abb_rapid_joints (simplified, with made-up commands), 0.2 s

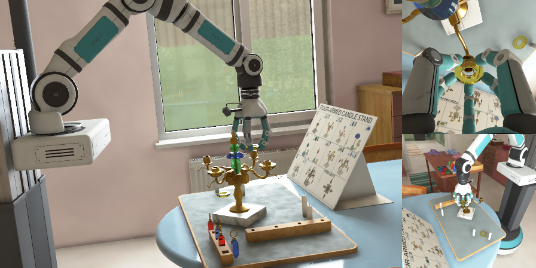R joints -20 40 90 -1 52 -49, 614 195 221, -2 -3 -100, 35 94 -3, 43, tips 0 -30 146, 28 -9 146, 17 24 146, -17 24 146, -28 -9 146. Torso joints 707. Base. Camera 434 -1369 543, 1 99 -17, 100 -3 -9
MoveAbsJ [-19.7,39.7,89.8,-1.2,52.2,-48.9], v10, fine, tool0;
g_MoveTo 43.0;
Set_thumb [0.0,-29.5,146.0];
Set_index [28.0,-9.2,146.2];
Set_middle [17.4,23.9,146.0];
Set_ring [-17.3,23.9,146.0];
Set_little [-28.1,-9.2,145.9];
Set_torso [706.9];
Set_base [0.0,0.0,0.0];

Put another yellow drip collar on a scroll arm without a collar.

MoveAbsJ [-19.6,40.0,89.8,-1.2,52.0,-49.0], v30, fine, tool0;
g_MoveTo 28.1;
Set_thumb [0.0,-23.2,143.4];
Set_index [19.3,-6.5,142.3];
Set_middle [11.9,16.1,142.4];
Set_ring [-11.9,16.0,142.4];
Set_little [-19.3,-6.5,142.3];
Set_base [0.0,-0.2,0.0];
